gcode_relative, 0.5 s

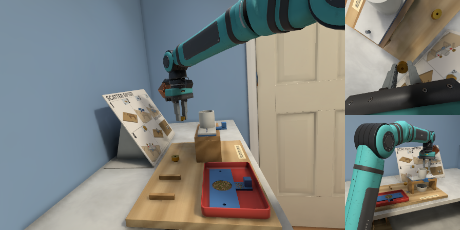R 845 46 139, 0 0 -100, -23 97 0, 25. Camera 162 400 279, 90 -41 -16, -43 -90 -10

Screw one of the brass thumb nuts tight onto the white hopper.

G91 G1 X-55.7 Y-51.5 Z15.6 A0.3 B-0.1 C18.8 S15.1
